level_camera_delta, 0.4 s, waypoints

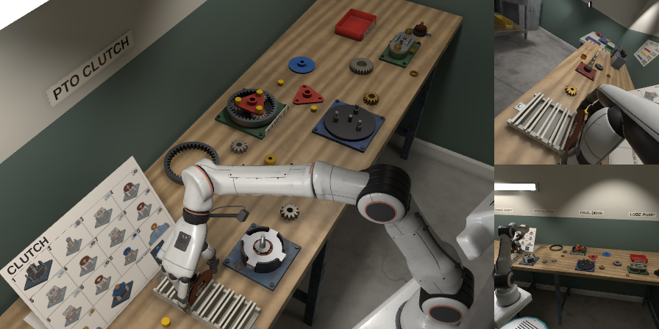R -122 1208 703, 14 99 -2, -53 6 -85, 67, tips 22 6 177, 21 127 178, 9 62 101, -14 57 90, -30 56 81. Base. Camera 1275, 0 73 68, 100 0 0

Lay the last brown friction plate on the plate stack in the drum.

R502464503500500500485t500505500i500493500m501500494r500501495l501501497 B500499500
